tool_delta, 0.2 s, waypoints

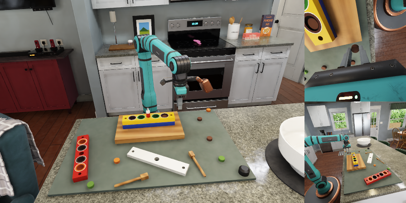R 116 522 895, 0 100 0, -6 0 100, 23. Base. Camera 610, -3 48 88, 100 5 0

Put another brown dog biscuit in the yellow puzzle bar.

R573498475500500500499 B500500500
